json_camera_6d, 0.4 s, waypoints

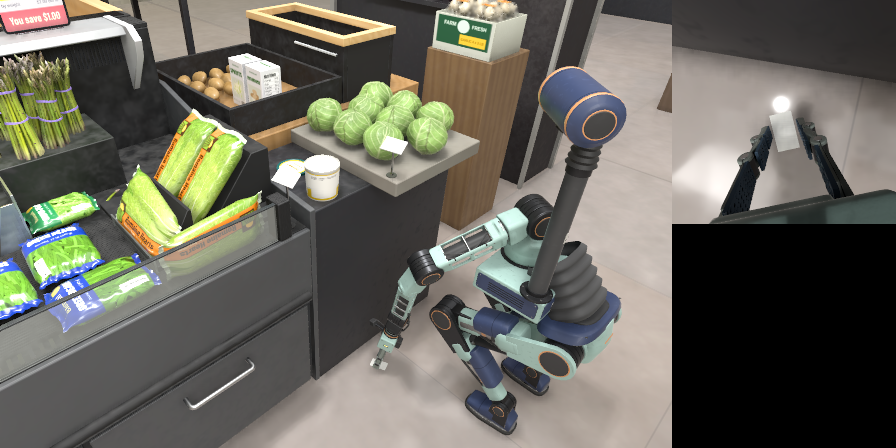R 174 549 1899, -21 75 63, 38 -54 76, 45. Camera 1584, 0 -81 -58
{"arm": {"position": [0.174, 0.549, 1.899], "rotation": [-0.902, -0.396, 0.172, 0.378, -0.535, 0.755], "gripper": 0.045}}

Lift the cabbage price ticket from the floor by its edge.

{"arm": {"position": [0.182, 0.553, 1.900], "rotation": [-0.920, -0.280, 0.273, 0.386, -0.540, 0.748], "gripper": 0.045}}
